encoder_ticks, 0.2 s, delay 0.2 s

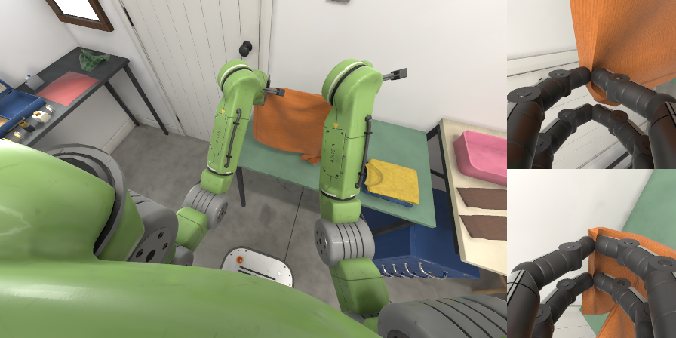R joints -23 -9 79 70 113 104 -44, 634 -121 1219, 84 -26 -48, -54 -44 -71, 0, tips 18 -4 148, 18 11 147, -18 8 147, -18 -5 147. L joints -6 -11 64 86 29 -108 39, 626 162 1135, 78 1 -62, -62 0 -78, 0, tips 18 7 147, 18 -8 148, -18 -3 146, -18 6 146. Torso joints 731. Base. Camera 96 20 1560, 46 15 -87, 30 -95 0
1791,1948,2950,2839,3335,3229,1549,0,18,-4,148,18,11,147,-18,8,147,-18,-5,147,1979,1928,2782,3030,2383,820,2488,0,18,7,147,18,-8,148,-18,-3,146,-18,6,146,731,0,0,2048

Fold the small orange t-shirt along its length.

1821,2048,2861,2750,3391,3164,1595,0,18,26,127,18,-30,119,-18,-32,118,-18,35,118,1986,2017,2711,2926,2351,899,2450,0,18,-21,129,18,34,118,-18,33,119,-18,-30,120,731,0,0,2048
